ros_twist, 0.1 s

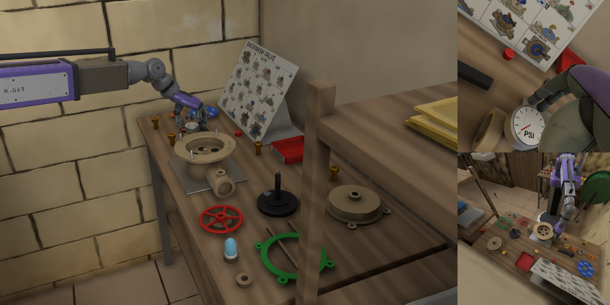R 749 59 105, -2 -1 -100, 93 -37 -2, 58, tips 15 11 122, 23 84 123, 6 84 123, -9 31 78, -18 32 69. Base. Camera 170 -1062 694, 47 73 -49, 83 -56 -4

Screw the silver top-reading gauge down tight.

twist: {linear: {x: 0.005, y: -0.001, z: 0.008}, angular: {x: 0.08, y: 0.00, z: 1.91}}
gripper: {position: 0.058}
thumb: {thumb_x: 0.000, thumb_y: 0.000, thumb_z: 0.000}
index: {index_x: 0.000, index_y: 0.000, index_z: 0.000}
middle: {middle_x: 0.000, middle_y: 0.000, middle_z: 0.000}
ring: {ring_x: 0.000, ring_y: 0.000, ring_z: 0.000}
little: {little_x: -0.002, little_y: -0.007, little_z: 0.011}
cmd_vel: {linear: {x: 0.000, y: 0.000}, angular: {z: 0.00}}
